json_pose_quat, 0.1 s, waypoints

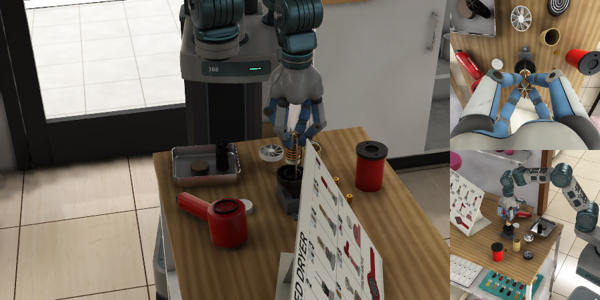R 635 161 168, 0 -1 -100, 54 84 0, 23, tips 0 -21 157, 21 0 157, 0 21 157, -22 0 157. Base. Camera 1844 56 901, -84 -2 -53, -1 100 -3
{"arm": {"position": [0.635, 0.161, 0.168], "rotation": [0.002, 0.283, 0.959, -0.003], "gripper": 0.023, "thumb": [0.000, -0.021, 0.157], "index": [0.021, 0.000, 0.157], "middle": [0.000, 0.021, 0.157], "ring": [-0.022, 0.000, 0.157]}, "base": [0.000, 0.000, 0.000]}

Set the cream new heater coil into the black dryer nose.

{"arm": {"position": [0.636, 0.160, 0.138], "rotation": [-0.001, 0.283, 0.959, 0.000], "gripper": 0.009, "thumb": [0.000, -0.008, 0.151], "index": [0.007, 0.001, 0.151], "middle": [0.002, 0.001, 0.147], "ring": [-0.002, 0.001, 0.147]}, "base": [0.000, 0.000, 0.001]}
